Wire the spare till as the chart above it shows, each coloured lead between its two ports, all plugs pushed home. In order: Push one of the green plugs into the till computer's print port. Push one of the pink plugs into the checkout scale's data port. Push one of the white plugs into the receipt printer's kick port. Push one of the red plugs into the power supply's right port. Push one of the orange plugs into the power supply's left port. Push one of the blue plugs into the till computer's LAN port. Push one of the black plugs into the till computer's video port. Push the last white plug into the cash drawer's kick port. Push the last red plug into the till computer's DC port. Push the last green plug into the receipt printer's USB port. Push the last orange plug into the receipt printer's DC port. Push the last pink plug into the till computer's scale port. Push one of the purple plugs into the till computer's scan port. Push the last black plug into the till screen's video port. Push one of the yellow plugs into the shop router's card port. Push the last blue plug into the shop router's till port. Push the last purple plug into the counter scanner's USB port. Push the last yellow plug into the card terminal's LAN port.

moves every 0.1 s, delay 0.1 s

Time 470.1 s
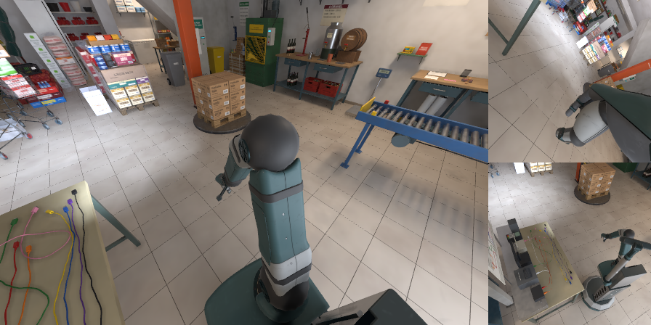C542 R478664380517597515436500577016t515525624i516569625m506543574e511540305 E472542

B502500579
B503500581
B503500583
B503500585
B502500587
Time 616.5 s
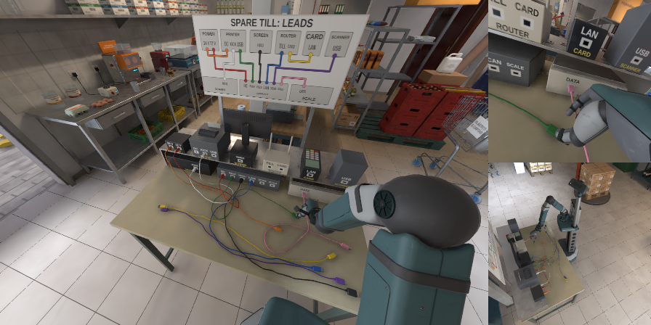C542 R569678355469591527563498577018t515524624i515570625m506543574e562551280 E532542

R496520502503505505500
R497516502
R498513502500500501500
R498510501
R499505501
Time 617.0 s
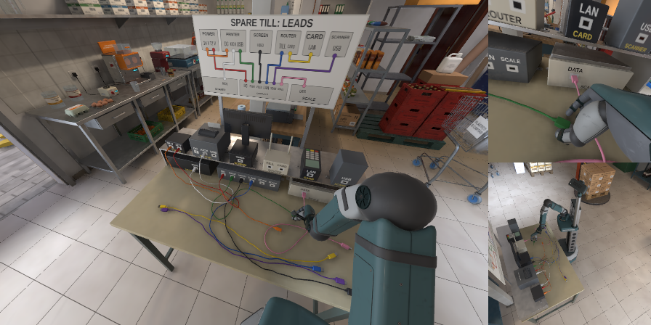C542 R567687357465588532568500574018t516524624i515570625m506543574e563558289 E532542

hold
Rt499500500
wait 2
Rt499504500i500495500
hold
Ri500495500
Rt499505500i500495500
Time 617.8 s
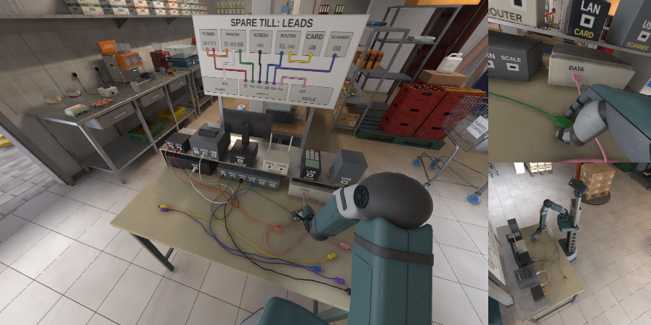C542 R566688357465588532568500574014t516526624i515567625m506543574e563559290 E532542

R501501500i500495500
Rt499505500i500495500
Rt499505500i500495500
Rt499505500i501495500
Rt499501500i500499500
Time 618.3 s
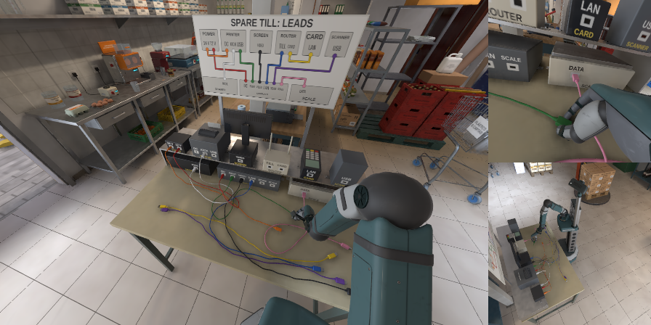C542 R566688357465588532568500574007t516530625i515560626m506544574e563559290 E532542

Rt499507498i501493498m500500499
Rt500512496i502488496m500500497
Rt500515495i502486495
R500501502499497498500m500500497
R499500504495492494500t500514496m500500497
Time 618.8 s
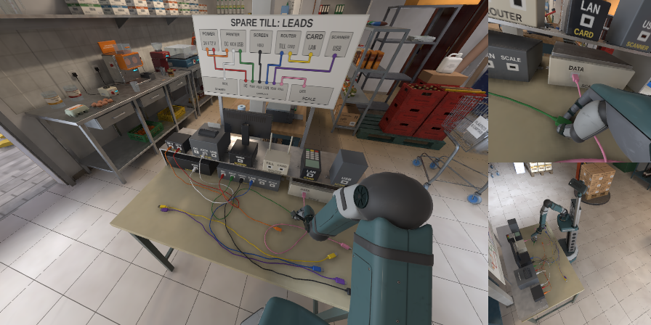C542 R566688357465588532567500574004t517532624i516558626m506544572e563559290 E532542

R498500506493488491500m500500497
R498500506493486490500t500512497i502489497m500500497
R497500506493486490500t500511497i502490497m500500497
R497500506494486490500t500512497i502489497m500500497
R497500505495485489500t499511497m500500497
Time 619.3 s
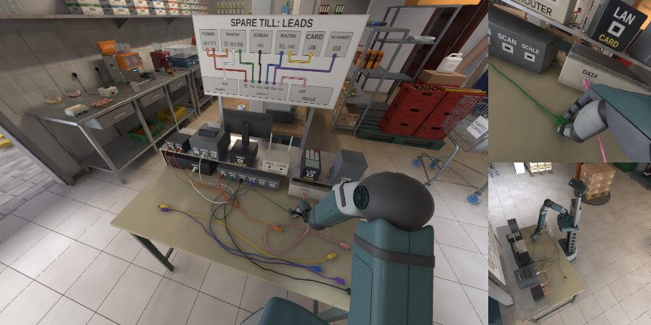C542 R565688359475596514550500587005t516532625i516558626m507544567e562558289 E532542

R497500505495485489500t500512497m500500497
R497501505496485490500t500513496i502487495m500500497
R497501505497485490500t500512497i501488496m500501498
R497501504497485490500t500511497i501490496m500501498
R497501504498484490500t501512497i502489497
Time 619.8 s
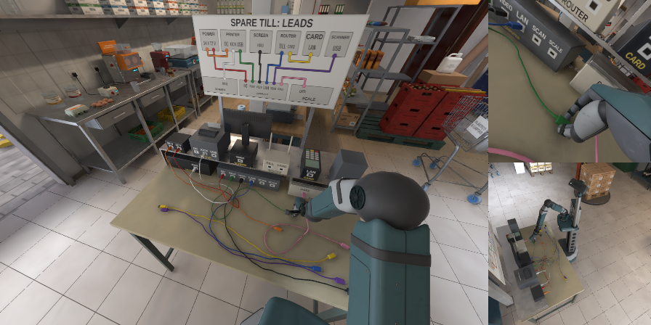C542 R565687361492600502524500597005t515531625i516558626m507545563e560558289 E532542

R496501503498484489500t501511497i502491497
R496501503499485490500t501513497i502489497
R497501503500485490500t501514496i502488496
R497501503500485489500t501515496
R496502503501485489500i501487495
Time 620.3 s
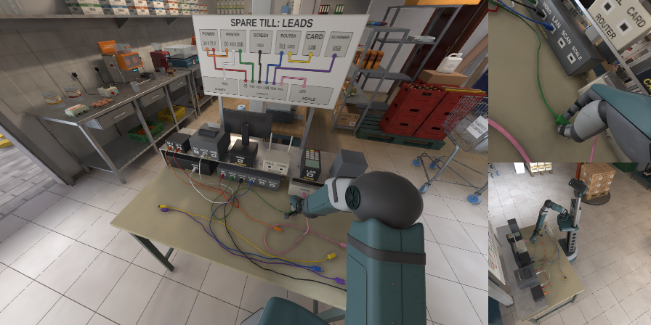C542 R564687363511599501496500600005t515531625i516558626m507545562e559558290 E532542

R496502503502485489500
R497502502502485489500
R497502502503485489500
R497502502504486489500
R496502502504486489500
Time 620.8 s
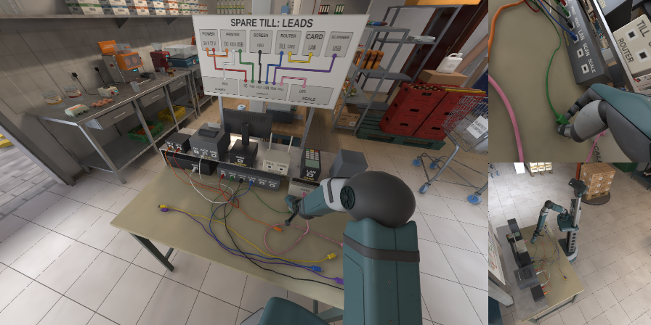C542 R563687364530595510468500595005t515531625i516558626m507545562e557559290 E532542

R496502503505486488500
R497503502506487488500
R497503502507487488500
R497503502507488488500
R497503503508489488500t503515496i502488496
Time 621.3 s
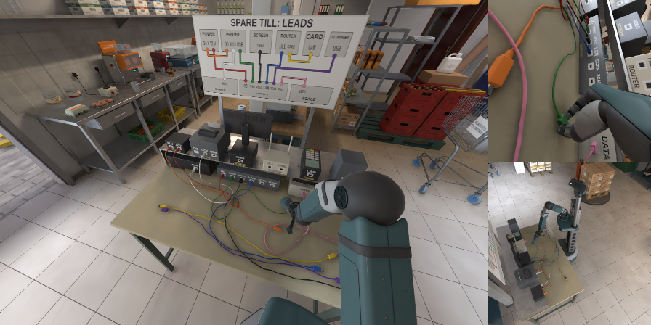C542 R562688366545585529446500584005t515531625i516558626m507545562e555561292 E532542

R497503502509489488500
R497504502510490488500
R498504502511491488500
R498504503512491488500
R497504503512492488500
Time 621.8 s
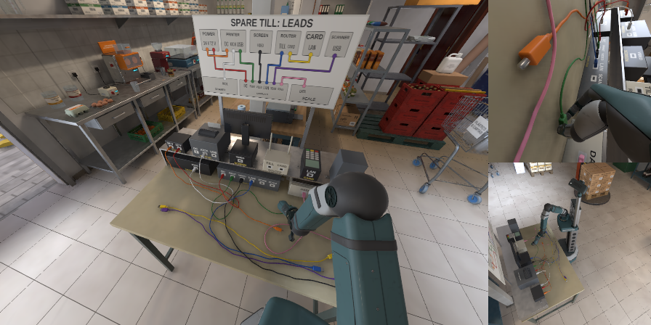C542 R561688368554567551431500572005t515531625i516558626m507545562e554565296 E532542

R498503502510494491500
hold
hold
hold
Rt503518494i503485494m500500501
Rt504526490i504477490
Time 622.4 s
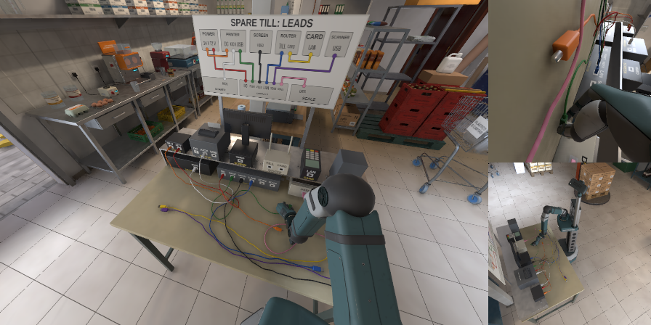C542 R560688369557555562426500567005t516531625i516558626m507545562e553570300 E532542

Rt504529488i505474488
R500501500500500500500t504529488i504473488
Ri504473487m500500499
Rt504529488
Rm499497503
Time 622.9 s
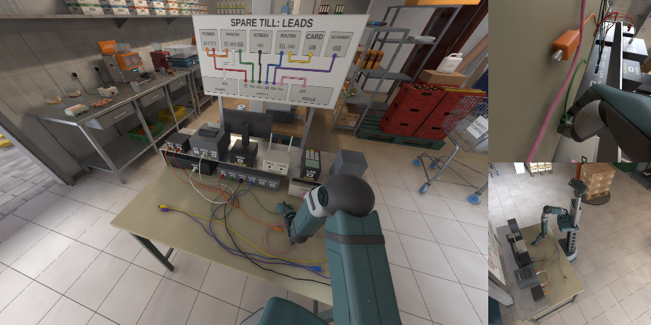C542 R560688369557555562426500567004t516532625i516558626m507545563e553570300 E532542

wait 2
Rm500498503
Rm500497503
hold
Rm500497503
hold
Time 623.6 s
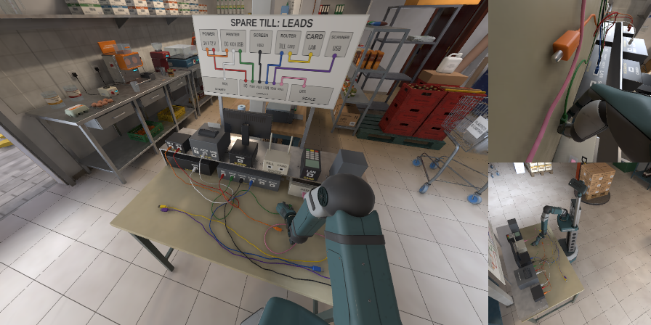C542 R560688369557555562426500567001t516532625i516558626m506538570e553570300 E532542

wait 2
R500494501
R500486501
R500477500
R498471499
R489465498500498501500
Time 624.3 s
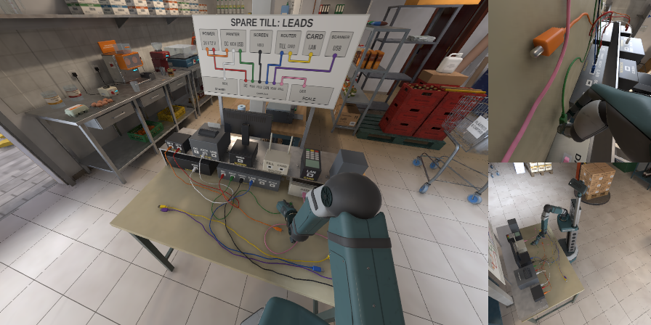C542 R560683370556555562426500567000t516532625i516558626m506538571e553566296 E532542

R478463497499496501500
R466467496498494502500
R456474495498492503500
R451480494498492503500
R449483493497491503500
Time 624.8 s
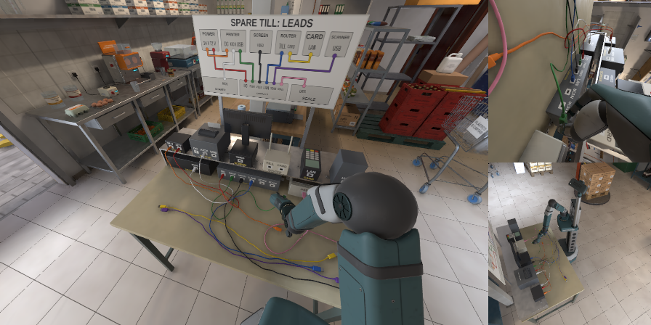C542 R546666368550557565421499561000t516532625i516558626m506538571e547552283 E532542

R448484493497491503500
R447484494497491503500
R447485495497491503500
R447485496497491503500
R446485499498492503500
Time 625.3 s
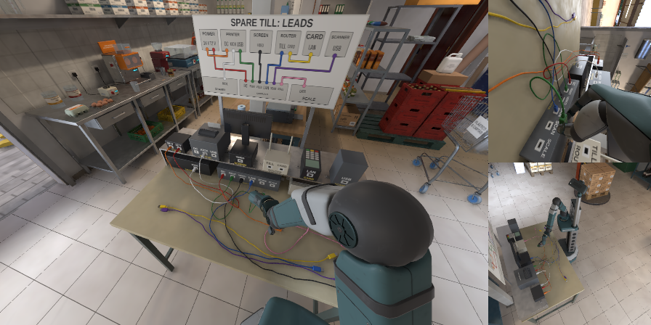C542 R519658365536563569412498547000t516532625i516558626m506538571e540547273 E532542

R446485503498492502500
R447486509498492502500
R448487513498493501500
R449487518499494501500
R451488521500494501500
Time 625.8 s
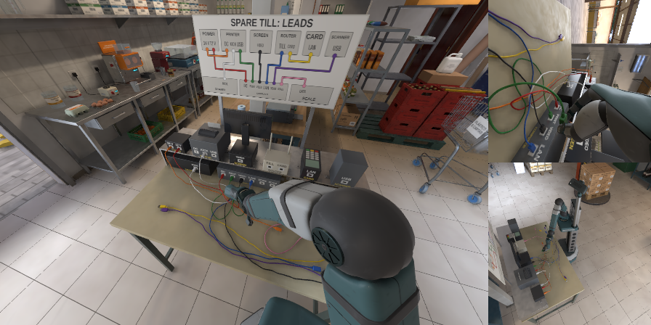C542 R491650369524567571406497535000t516532625i516558626m506538571e532547271 E532542

R451489523500495501500
R452489525500495501500
R453489526501495500500
R454489527501495500500
R457491531501496500500
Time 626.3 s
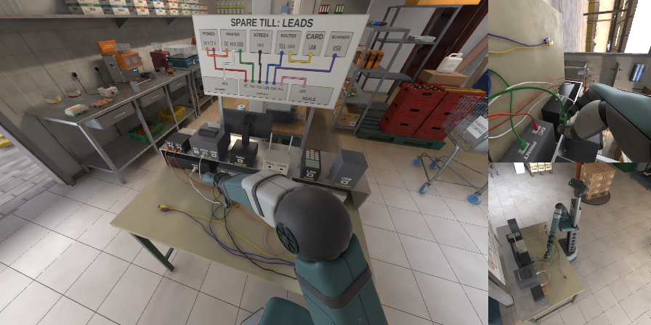C542 R466644382517567572404497526000t516532625i516558626m506538571e523555278 E532542

R462493534501497499500
R475498536501499499500
R489502534
R499503528501501500500
R502503522501501499500
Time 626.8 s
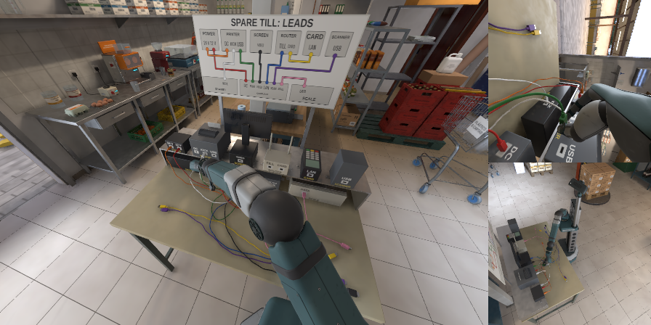C542 R451642400516566573403498523000t516532625i516558626m506538571e515571289 E532542

R502503516501501500500
R502502512501501500500
R502501507
hold
hold
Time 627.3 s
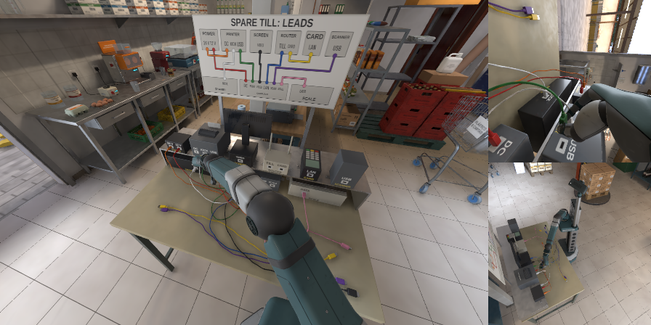C542 R451643408518566573403499524000t516532625i516558626m506538571e514578294 E532542

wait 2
R502500501
R507499509500502501500
R513499516499503501500
R511500518499503500500
R506500514
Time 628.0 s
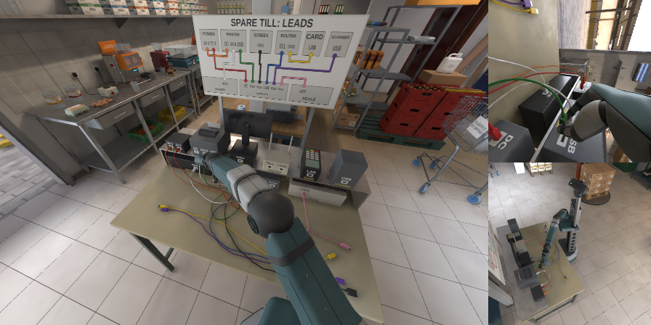C542 R454643412519566573404498527000t516532625i516558626m506538571e515580295 E532542

R504500510
R503499507501501500500
R502499505
R501500504
R501501504
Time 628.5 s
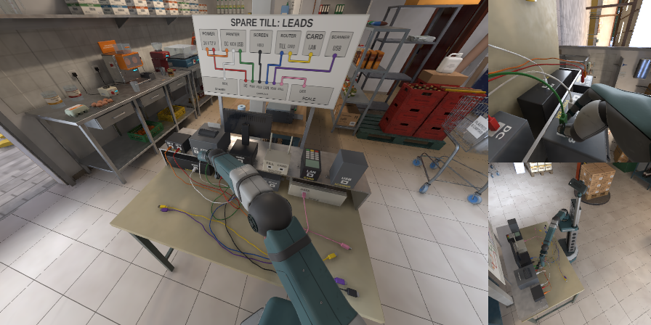C542 R456643417521566572404499529000t516532625i516558626m506538571e515585298 E532542

R502500504
R504500505
R504501506500501500500
R504501505
R504501505
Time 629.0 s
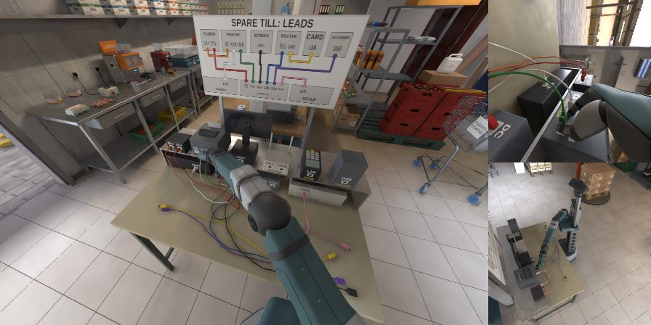C542 R457643419521566572404499529000t519533624i516558626m506538571e515586300 E532542

hold
R504501504
hold
hold
R503501503500498496500
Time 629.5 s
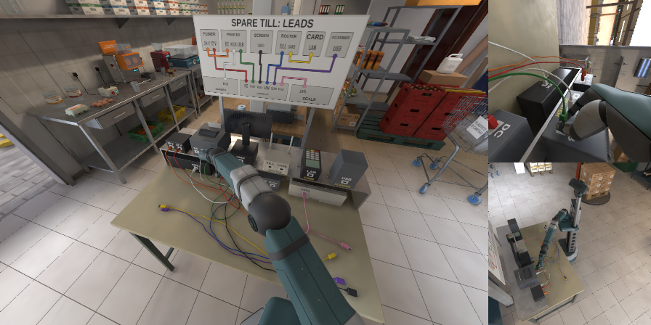C542 R457643419521566572404499530000t521535624i516559626m506538571e515587300 E532542

R502501502500495492500
R501502501500494490500
R500501501500494490500
R500501501500496494500
R500500502
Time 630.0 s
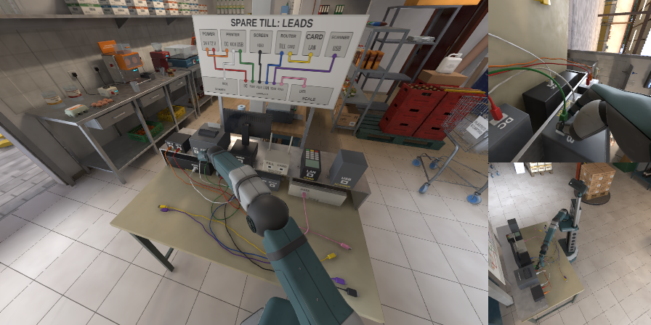C542 R457643419524563574403511522000t521535624i516559626m506538571e514589300 E532542

R501500503
R503500504
R503501504
hold
hold
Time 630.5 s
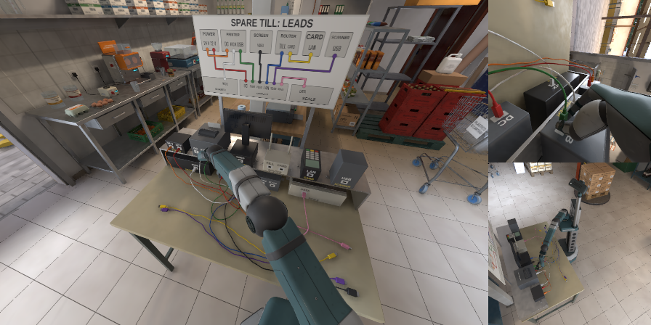C542 R457643419524563574403513521000t522535624i516559626m506538571e514590300 E532542

hold
hold
R500501499
R499501495500499500500
R498500491
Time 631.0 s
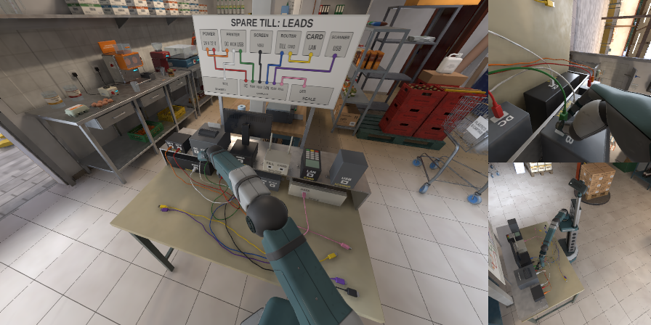C542 R457643418524563574403513521000t522535624i516559626m506538571e514589300 E532542

R497498488
R495498482500499501500
R493498478500499501500
R495498483500499501500
hold
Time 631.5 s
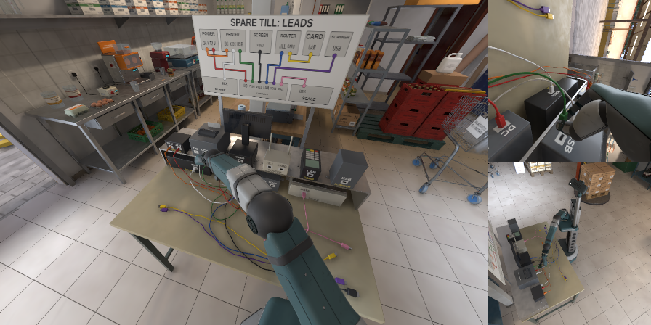C542 R454643410522563575402512518000t522535624i516559626m506538571e514580295 E532542

R500500499499500500500
hold
hold
hold
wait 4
R502501494
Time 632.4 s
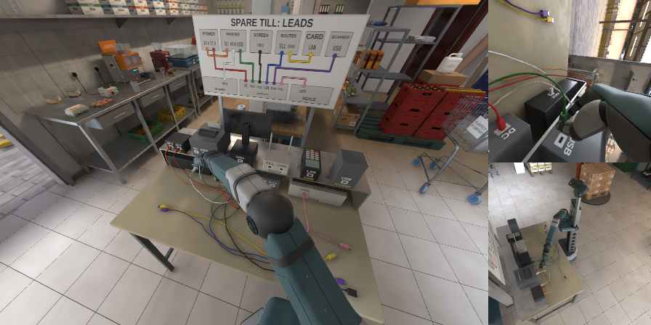C542 R454643409521563574402512518000t522535624i516559626m506538571e514579294 E532542

R505503487
R508504479500499500500
R511505473
R516508467
R523511463500501501500
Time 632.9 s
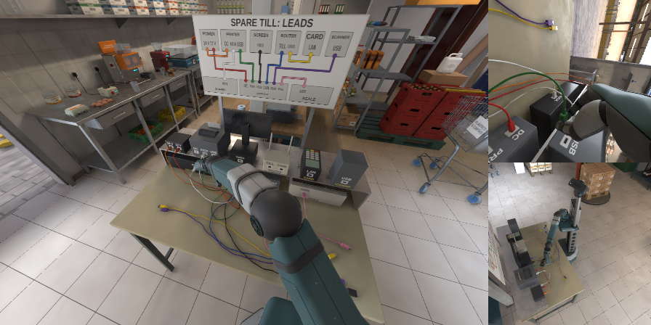C542 R457644401521563575402512517000t522535624i516559626m506538571e516570290 E532542

R533514465499503502500
R542516472499505502500
R547517481499507502500
R549517487499508502500
R551517489500508502500
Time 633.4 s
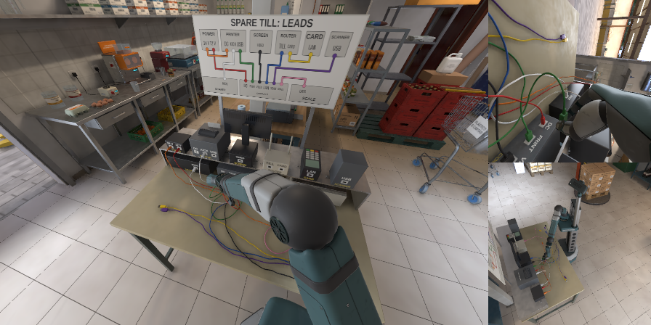C542 R474652385523564573403508523000t522535624i516559626m506538571e524558282 E532542

R551518489500509502500
R551517490500509502500
R552517490500509502500
R552517490501509502500
R552517490501509502500
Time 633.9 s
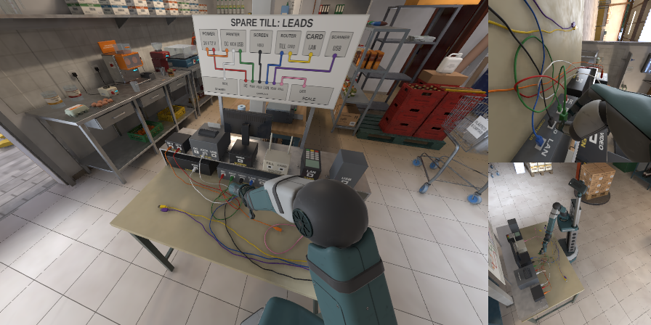C542 R501661378531565569408504538000t522535624i516559626m506538571e532554281 E532542

R552517490501509501500
R552518490501509501500
R550522491501509501500
R546526491501509500500
R535528493501507500500
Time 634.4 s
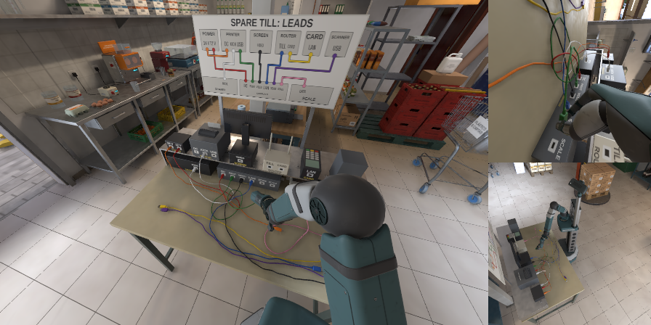C542 R527671372541565565415500553000t522535624i516559626m506538571e540556286 E532542

R523529495500504500500
R513527498500502499500
R507522499500501499500
R504516499500501500500
R503511499
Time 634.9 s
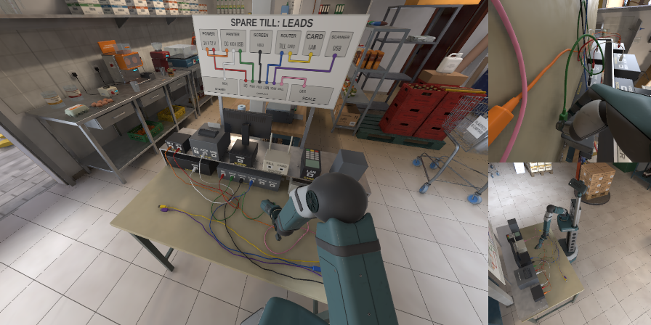C542 R538685370546564562419500559000t522535624i516559626m506538571e543564295 E532542

R502506500
hold
R500502500
hold
hold
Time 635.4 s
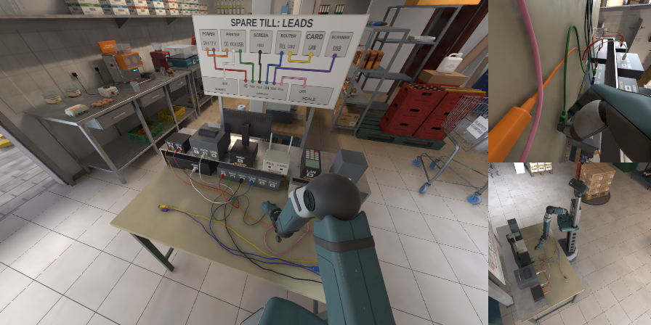C542 R539688370546564562420500560000t518535624i515560626m506538571e543567297 E532542

Rt501514496i503485495m500499501
Rt501500500i500499500m500499500
Rt501498500i500502500m500500499
Rt501496500i499504500m500501499
Rt500490500i499510499m500502500
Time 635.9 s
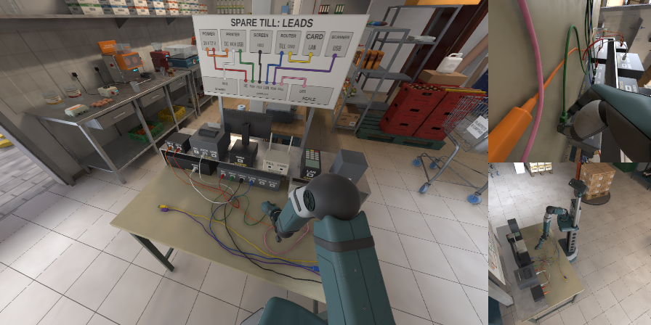C542 R539688370546564562420500560001t517533624i515562627m506537571e543567297 E532542

Rt499488500i499510499
Rt499488500i500507499m500504503
Rt499491500i500501500
Rt499497500m500502501
Rt499503500i500498500m500502501
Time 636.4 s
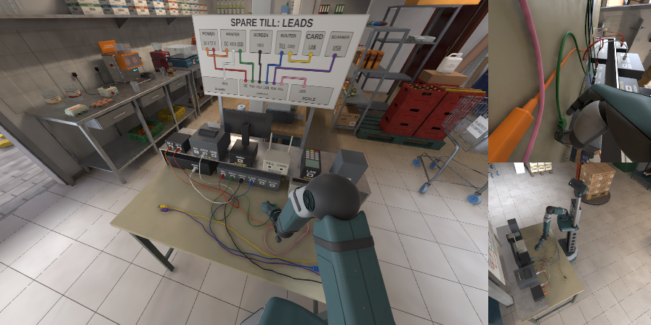C542 R539688370546564562420500560021t516520624i515572625m506541573e543567297 E532542

R500496500t500505500
R500490500
R500483500498501502500m500501501
R500476501496504505500m500501501
R501474502493507508500
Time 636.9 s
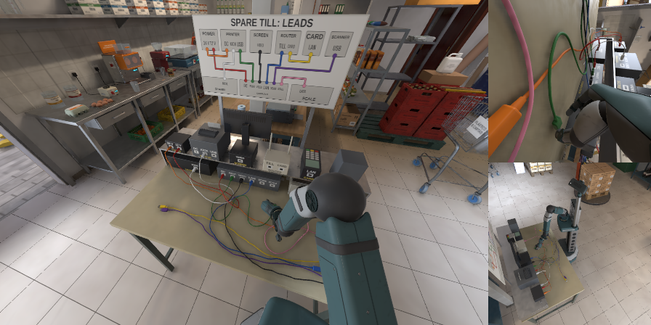C542 R539684370546565561420500560018t515523624i515570626m506543573e543564294 E532542

R501476502491509510500
R501478503490510511500
R501480503489511512500
R501481503489511511500
R501482503490512511500
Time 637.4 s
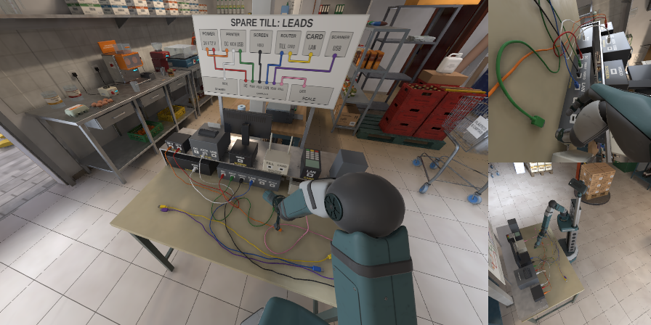C542 R539673370540581542431497572018t515523624i515570626m506543574e546553284 E532542

R501482503490512511500
R502482503489512510500
R502486503492510507500
R501493501496505504500
hold
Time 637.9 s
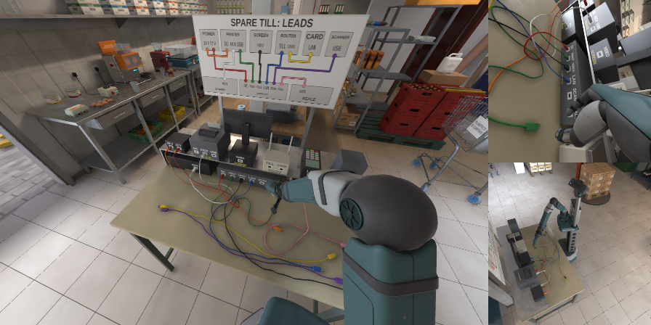C542 R539664371531593519448500585018t515523624i515570626m506543574e547549279 E532542

hold
hold
hold
R499507497505495496500
R498514494509490492500
R498516493510488490500
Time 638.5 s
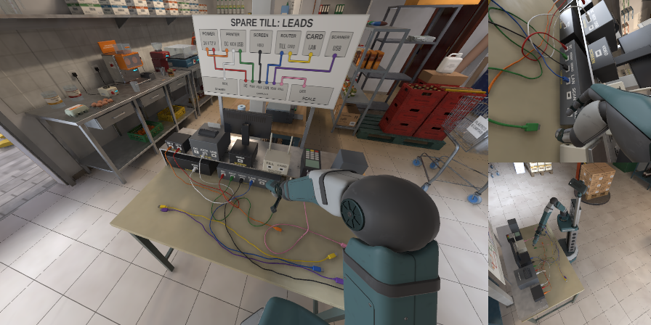C542 R539665371531593521447499585018t515523624i515570626m506543574e547549279 E532542

R498516493510488490500
R498516492511488490500
R498517492511489489500
R499518493511489489500
R500518494511490489500
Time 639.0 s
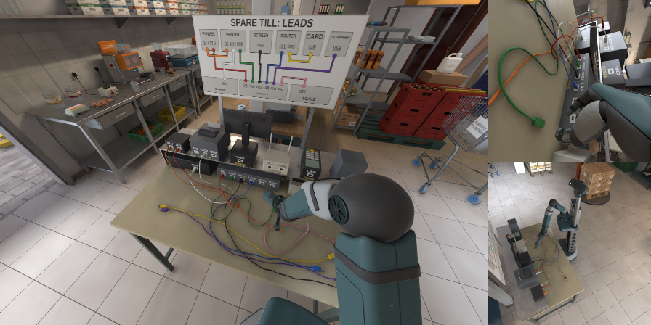C542 R538673368540579545429496571018t515523624i515570626m506543574e545553283 E532542

R500521495511491489500
R501523497510492489500
R503522501507495492500
R504519504503498496500
R504515504501500498500
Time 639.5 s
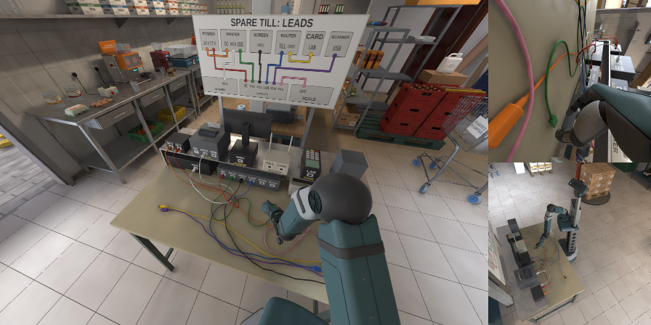C542 R539683367546561564419499559018t515523624i515570626m506543574e543563294 E532542

R503511503
R501506502
hold
hold
hold
hold
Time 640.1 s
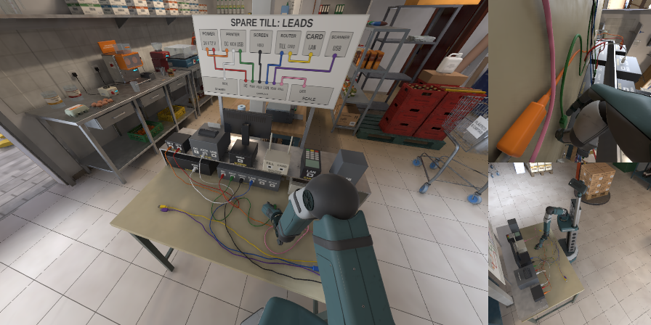C542 R540688368547560565419500558018t515523624i515570626m506543574e543568297 E532542

Rt500504500i500494500
hold
Rt500504500i500494500
Rt500504500i501494500
Rt500504500i501494500
Rt500504500i501494500
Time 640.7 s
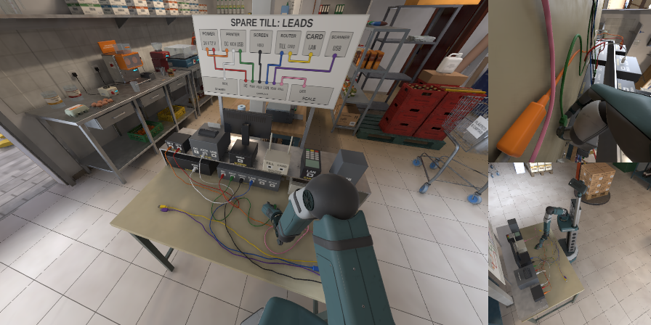C542 R540688368547560565419500558009t516529624i516562626m506543574e543568297 E532542

Rt499504500i500494500
Rt500502500i500496499
Rt500506498i501492497m500500498
Rt501511496i502489495m500500497
R501500500t501512496i502489496m500500497
